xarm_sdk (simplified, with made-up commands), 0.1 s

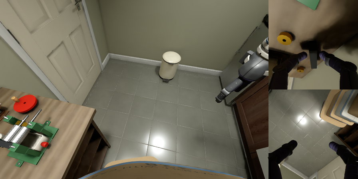R 270 -334 257, 0 0 -100, -35 94 0, 69, tips 0 -43 146, 0 42 147. L 363 749 31, 43 6 -90, -15 99 0, 26, tips 0 21 146, 0 -21 147. Base. Camera 89 -7 576, 59 -8 -80, -13 -99 0
right.set_servo_cartesian([270.4, -333.8, 256.5, -179.8, -0.1, -159.6])
right.set_gripper_position(463)
right.move_thumb(0.0, -42.9, 145.8)
right.move_index(0.0, 42.4, 146.8)
left.set_servo_cartesian([363.1, 749.4, 30.8, -179.9, 25.8, -171.6])
left.set_gripper_position(172)
left.move_thumb(0.0, 21.2, 146.0)
left.move_index(0.0, -20.9, 146.7)
base.move(0.0, 0.0, 0.0)

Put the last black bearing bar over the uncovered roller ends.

right.set_servo_cartesian([270.3, -333.7, 256.6, -179.9, -0.1, -159.6])
right.set_gripper_position(462)
right.move_index(0.0, 42.1, 146.8)
left.set_servo_cartesian([362.9, 748.0, 31.6, -179.9, 25.8, -171.6])
left.set_gripper_position(171)
left.move_thumb(0.0, 21.0, 146.0)
left.move_index(0.0, -21.0, 146.7)
